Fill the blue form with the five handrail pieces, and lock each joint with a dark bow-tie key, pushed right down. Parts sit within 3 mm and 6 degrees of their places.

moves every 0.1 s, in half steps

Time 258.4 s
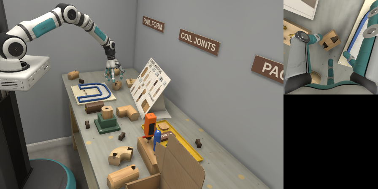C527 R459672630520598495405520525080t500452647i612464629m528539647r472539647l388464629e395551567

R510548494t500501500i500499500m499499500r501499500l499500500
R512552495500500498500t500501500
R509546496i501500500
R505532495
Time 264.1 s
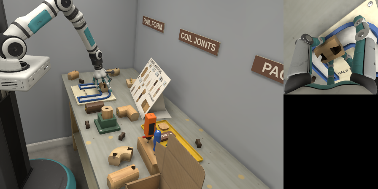C527 R439680609518598509411520458059t500462647i589471645m521530647r479530646l411471645e391534558

Rt500500499m501500499r499500500
Rt500500499m502501500r499501500
Rt500496500i502500499m504504500r496504500l498500499
Rt500491500i512496493m507508500r494507500l488496493
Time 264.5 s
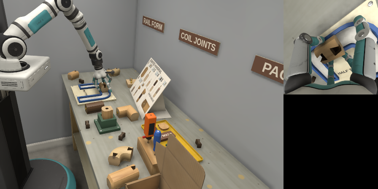C527 R439681609518598509411520458063t500460646i589471645m522532647r478532646l410471645e391535558

Rt500490500i513496492r494507500l485495491
Rt500494500i513496492m505507500l482494488
Ri511496492m504504500l488496491
Rt500501500i509497494m503503500l492497493
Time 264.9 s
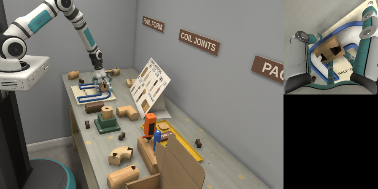C527 R439681609518598509411520458081t500451646i605466635m529540646r472539646l391464633e391535558

R497488497i507497494m501500500l496499496
R493472496i505498495m499499500l497499497
R492452492502502500500
R490438483502506500500i502500498
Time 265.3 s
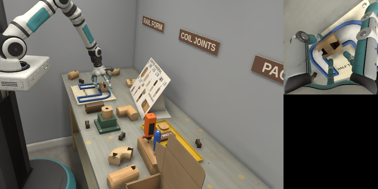C527 R438675608518598510411520459081t500452646i609464633m529540646r472539646l388463630e389530556

R498432460504522499500i502500498
R509438426510548501500
R519446402516564502500i502499498
R525454393518570503500
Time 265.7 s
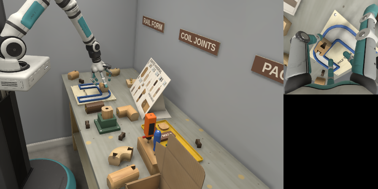C527 R440662594520597511403522490081t500452646i607466635m529539646r472539646l388463629e385518543

R525460393518572503500
R525464393518572503500
R526466391518570503500
R526470389518570503500
